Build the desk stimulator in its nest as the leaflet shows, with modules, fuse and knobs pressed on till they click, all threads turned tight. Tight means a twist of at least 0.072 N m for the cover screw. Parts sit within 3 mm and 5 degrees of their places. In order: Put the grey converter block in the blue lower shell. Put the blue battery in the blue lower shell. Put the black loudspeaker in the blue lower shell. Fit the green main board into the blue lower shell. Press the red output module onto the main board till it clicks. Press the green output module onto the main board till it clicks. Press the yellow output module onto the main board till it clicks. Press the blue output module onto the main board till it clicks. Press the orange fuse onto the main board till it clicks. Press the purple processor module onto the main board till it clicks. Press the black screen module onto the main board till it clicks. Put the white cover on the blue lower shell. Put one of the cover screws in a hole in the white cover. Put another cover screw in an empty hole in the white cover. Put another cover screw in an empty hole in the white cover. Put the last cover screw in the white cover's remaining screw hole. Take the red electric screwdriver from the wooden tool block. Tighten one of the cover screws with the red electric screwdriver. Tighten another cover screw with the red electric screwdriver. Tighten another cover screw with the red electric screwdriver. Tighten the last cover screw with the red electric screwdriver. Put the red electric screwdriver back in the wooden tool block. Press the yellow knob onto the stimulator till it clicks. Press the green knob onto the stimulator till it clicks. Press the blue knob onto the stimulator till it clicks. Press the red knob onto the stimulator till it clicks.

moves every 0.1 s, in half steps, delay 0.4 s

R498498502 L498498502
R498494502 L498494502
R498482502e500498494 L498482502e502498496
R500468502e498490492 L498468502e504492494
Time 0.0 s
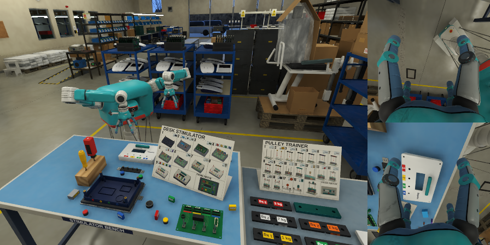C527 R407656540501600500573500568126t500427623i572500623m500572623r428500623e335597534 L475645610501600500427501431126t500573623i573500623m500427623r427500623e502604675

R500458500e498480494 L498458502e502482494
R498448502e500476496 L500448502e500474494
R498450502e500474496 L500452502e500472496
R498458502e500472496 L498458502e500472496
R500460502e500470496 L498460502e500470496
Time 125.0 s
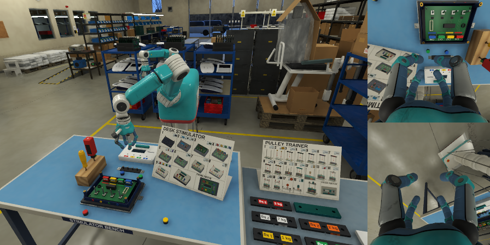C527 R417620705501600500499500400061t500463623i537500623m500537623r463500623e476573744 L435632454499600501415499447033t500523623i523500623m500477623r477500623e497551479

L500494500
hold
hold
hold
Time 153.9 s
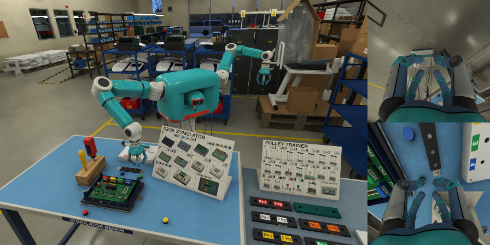C527 R435680479500600500595500531027t500480623i520500623m500520623r480500623e391580514 L660620652500600500595500469033t500523623i523500623m500477623r477500623e600562692

R500476500500506500500t500497500i503500500r497500500
R500480500
hold
hold
R500498500
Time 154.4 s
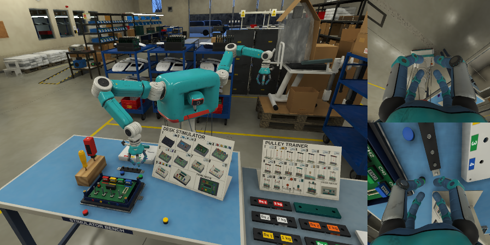C527 R435679479500600500595500530031t500478623i522500623m500522623r478500623e391580514 L660620652500600500595500469033t500523623i523500623m500477623r477500623e600562692

R500492500
R504464498500498500500
R512432497500494500500
R528406496500484500500
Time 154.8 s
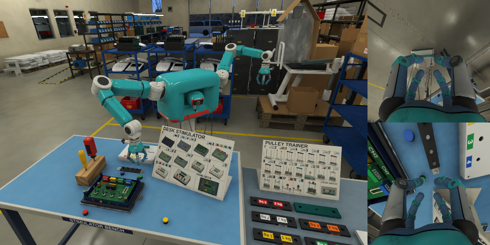C527 R435677479500600500596500528034t500476623i523500623m500524623r476500623e391579516 L660620652500600499595500469033t500523623i523500623m500477623r477500623e600562692

R547390493500472500500
R562388494500464500500
R572394500502460500500
R580400509502460500500
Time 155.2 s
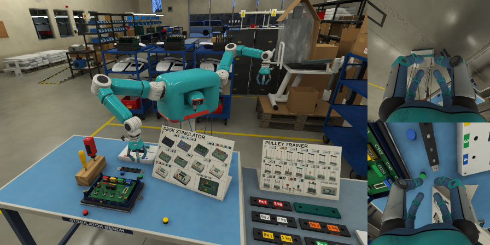C527 R436670479500600500595500530034t500476623i523500623m500524623r476500623e389578519 L660620652500600500595500469033t500523623i523500623m500477623r477500623e600562692

R585404515500460500500
R591412524500458500500
R594420532502458500500e558476443
R598430542502458498500
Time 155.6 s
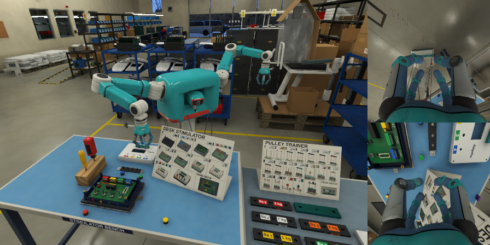C527 R449646478500600500585500553034t500476623i523500623m500524623r476500623e391576518 L660620652500600499595500469033t500523623i523500623m500477623r477500623e600562692

R599440554500458498500
R600460566500458500500
R600478574500460500500
R595502582500460498500e599476456
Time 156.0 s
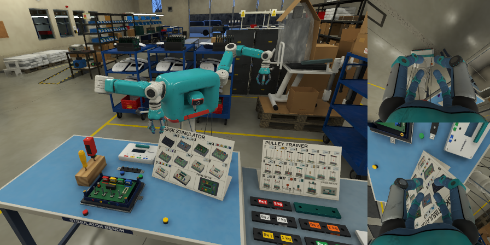C527 R469627483500600500564500577034t500476623i523500623m500524623r476500623e400573506 L660620652500600500595500470033t500523623i523500623m500477623r477500623e600562692

R587524588502458498500e604480464
R575546587502458500500
R565564584500458498500
R555578582500458498500
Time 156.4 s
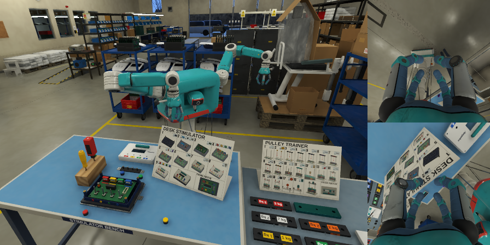C527 R491618496500600500537500593034t500476623i523500623m500524623r476500623e419567494 L660620652500600499595500470033t500523623i523500623m500477623r477500623e600562692

R547588577502460498500
R540596571502460498500
R532602564500458498500
R524608558500458498500e598566498
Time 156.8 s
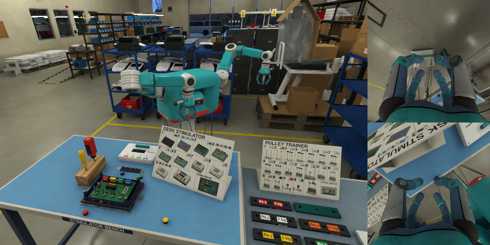C527 R508628515500600500506500600034t500476623i523500623m500524623r476500623e443565486 L660620652500600499595500470033t500523623i523500623m500477623r477500623e600562692

R519612551500462498500
R513608541500470498500
R508600531500478500500
R505580518500488500500
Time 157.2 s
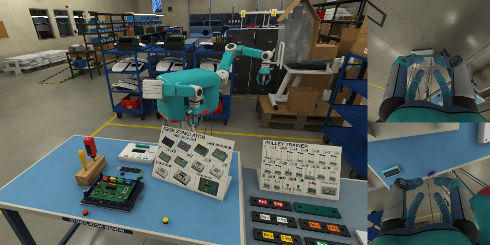C527 R518649530500600500474500597034t500476623i523500623m500524623r476500623e468576482 L660620652500600500595500470033t500523623i523500623m500477623r477500623e600562692

R501560510
R500532504500498498500
hold
hold
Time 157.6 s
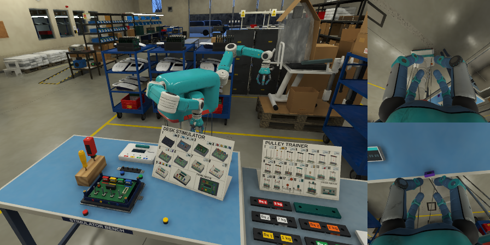C527 R522673539500600500452500588034t500476623i523500623m500524623r476500623e484593483 L660620652500600500595500469033t500523623i523500623m500477623r477500623e600562692

hold
Re514478505
Re525452514
R500498502e531440518
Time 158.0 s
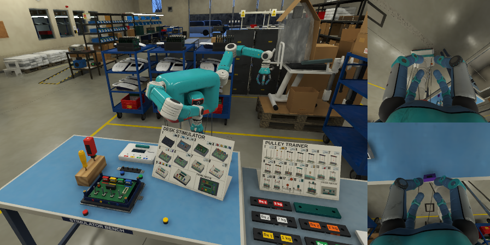C527 R522682540500600500450500587034t500476623i523500623m500524623r476500623e486601484 L660620652500600500595500470033t500523623i523500623m500477623r477500623e600562692

Re533442524
Re532440526
R498496500e534438532
Re526456528
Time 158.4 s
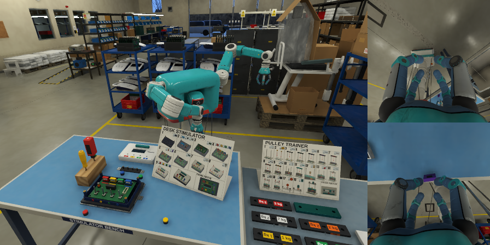C527 R522682540500600500450500587034t500476623i523500623m500524623r476500623e489596485 L660620652500600500595500470033t500523623i523500623m500477623r477500623e600561692

hold
hold
hold
hold
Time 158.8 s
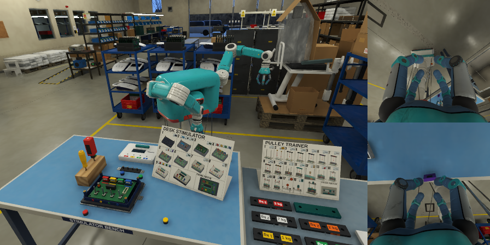C527 R522682541501600500450500587034t500476623i523500623m500524623r476500623e496582491 L660620652500600500595500469033t500523623i523500623m500477623r477500623e600561692

hold
R498528506500482500500
R498558508500466502500
R498562506500476502500e527550510
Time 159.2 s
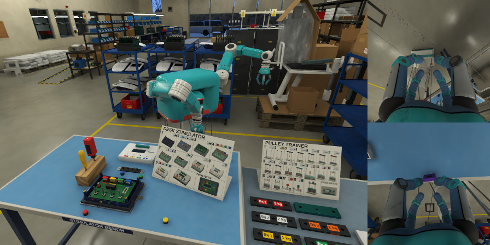C527 R522682540500600500450500587034t500476623i523500623m500524623r476500623e497580493 L660620652500600500595500469033t500523623i523500623m500477623r477500623e600562692

R500548504e518538505
R498526502
R498510500
hold
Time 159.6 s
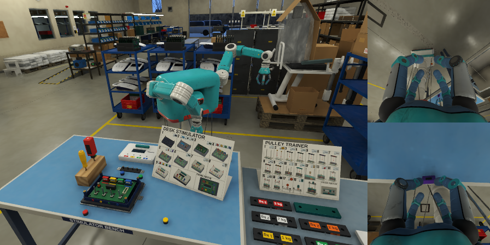C527 R522688541500600500439500580034t500476623i523500623m500524623r476500623e500585493 L660620652500600499595500470033t500523623i523500623m500477623r477500623e600562692

hold
hold
hold
Rt500508500i491500500m500492500r508500500
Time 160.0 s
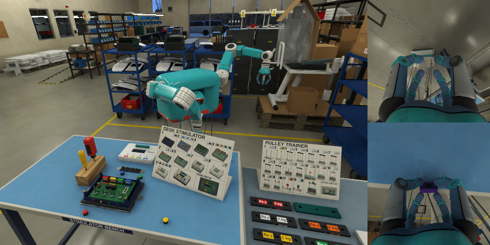C527 R522695542499600500437500578034t500476623i523500623m500524623r476500623e502591494 L660620652500600499595500470033t500523623i523500623m500477623r477500623e600561692

Rt500512500i487500500m500489500r512500500
Rt500512500m500489500r512500500
Rt500505498i492500496m500493497r508500497
Rt500515491i477500485m500478486r522500486
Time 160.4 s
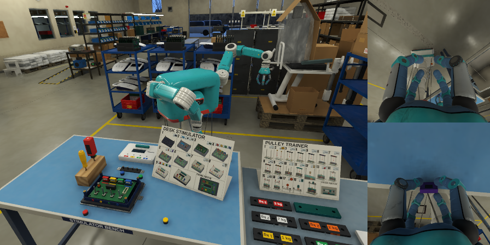C527 R522696542499600500437500578034t500476623i523500623m500524623r476500623e502591494 L660620652500600499595500469033t500523623i523500623m500477623r477500623e600561692

Rt500525481i465500470m500465471r535500470
Rt500529476i462500463m500462464r538500463
Ri461500462m500461463r539500462
R496478498i461500461m500461462r539500461
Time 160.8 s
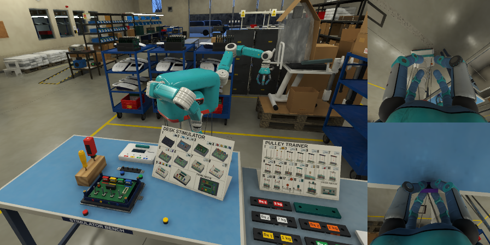C527 R522695542499600500437500578016t500486624i514500624m500515624r485500624e502591494 L660620652500600499595500469033t500523623i523500623m500477623r477500623e600561692

R491444489
R479412477500504500500m500461461e457412487
R466390464500512500500e429392488
R461380457500520500500e401386486
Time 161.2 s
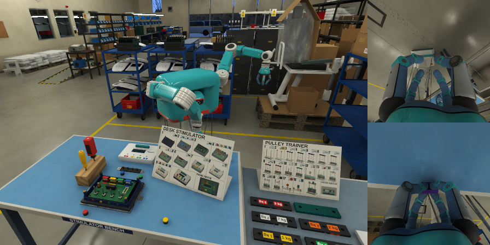C527 R522695542499600500437500578011t500489621i512500622m500513622r487500622e502591494 L660620652500600500595500469033t500523623i523500623m500477623r477500623e600561692

R457378453500528500500e380390495
R461390457500528500500
R470414468500524502500
R476432474500520502500e434436532
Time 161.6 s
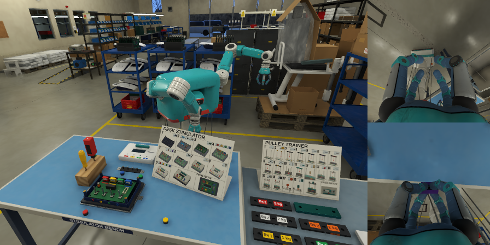C527 R517678537500600500440500580010t500489621i512500622m500513622r487500622e493574492 L660620652500600500595500470033t500523623i523500623m500477623r477500623e600562692

R478438475500518502500e456406565
R474422468498522502500e431408572
R466396460498530500500e381446553
R457382453500534500500e350488529
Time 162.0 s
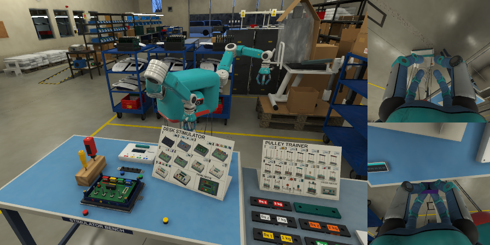C527 R509655528500600500457500590010t500489621i512500622m500513622r487500622e468555492 L659620652500600499595500469033t500523623i523500623m500477623r477500623e600562692

R451382449502534500500e353524515
R444394438500534502500e367550506
R434412426500534504500e383562505
R421442413500534502500e398572504
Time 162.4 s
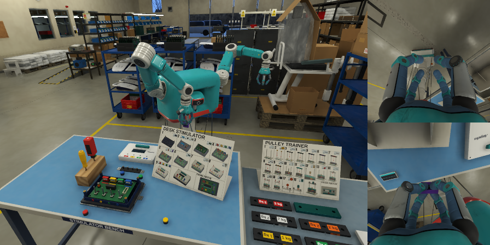C527 R503638521500600499474501596010t500489621i512500622m500513622r487500622e449538505 L660620652500600499595500469033t500523623i523500623m500477623r477500623e600562692

R410470402498536502500
R406488396498536504500
R406496396498536504500
R408508396498536502500t500526479i461501461r539501460
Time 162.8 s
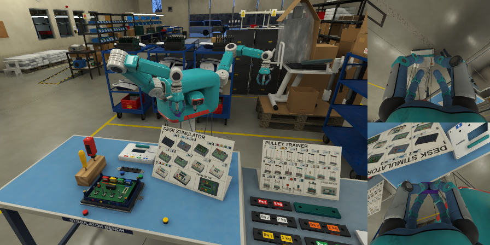C527 R490615508501600501499499600010t500489621i512500622m500513622r487500622e419547508 L660620652500600499595500469033t500523623i523500623m500477623r477500623e600562692

R408520398498536502500
R412544404498536504500
R421570413498536504500
R432592426498536504500
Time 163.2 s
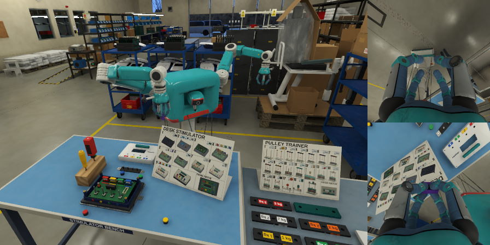C527 R470611487501600501525499597010t500489621i512500622m500513622r487500622e402563510 L660620652500600499595500469033t500523623i523500623m500477623r477500623e600561692

R440608436498536504500
R445614443498536502500
R447614445498536502500e513514477
R447614445498534502500e520518467
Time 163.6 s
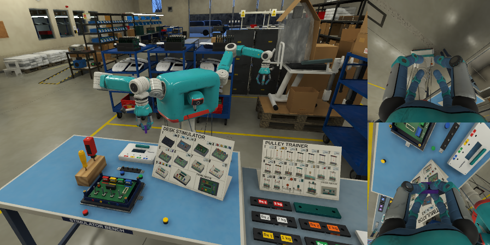C527 R452620467501600501549499587010t500489621i512500622m500513622r487500622e396572513 L660620652500600499595500469033t500523623i523500623m500477623r477500623e600561692

R447616445498532502500
R451612447498528500500
R455606451498520500500
R464590462498510502500e533536458
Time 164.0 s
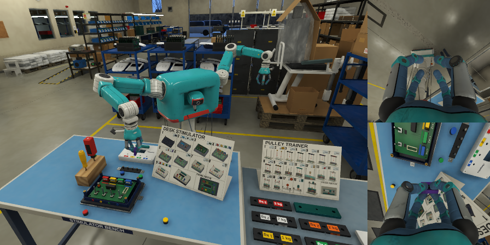C527 R439645454500600501571499571010t500489621i512500622m500513622r487500622e397575510 L660620652500600499595500470033t500523623i523500623m500477623r477500623e600562692

R474572474500504502500t500526480i461501462m500461460r539501461e524540467
R485548487500502500500i461501462r539501461e517526479
R494528496i461501462r539501460e511514489
R500512500i461501462r539501460
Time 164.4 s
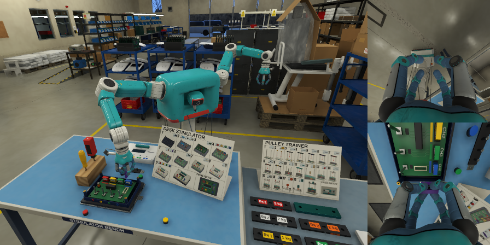C527 R429669443500600501584499555010t500489621i512500622m500513622r487500622e404579500 L660620652500600499595500470033t500523623i523500623m500477623r477500623e600562692

R500504500i461501462r539501460
R500500500i461501462r539501460
Ri461501462r539501460
Ri461501462m500461459r539501460
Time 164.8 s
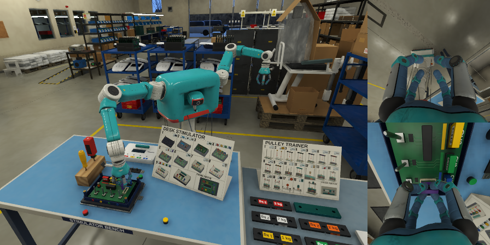C527 R425681439500600501585499553010t500489621i512500622m500513622r487500622e408585495 L660620652500600499595500469033t500523623i523500623m500477623r477500623e600562692

Ri461501462r539501460
Ri461501462r539501460
Ri461501462r539501460
Ri461501462r539501460
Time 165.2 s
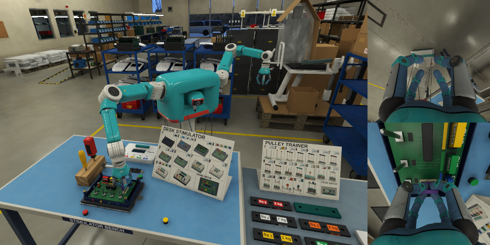C527 R425682439500600501585500553010t500489621i512500622m500513622r487500622e408586495 L660620652500600500595500470033t500523623i523500623m500477623r477500623e600562692

R500500500500500498500t500525480i461502462r539501460
R500502496500498492500i461502462r539501460
R500504496500498492500i461502462r539502460
R500506500i461502462r539502460
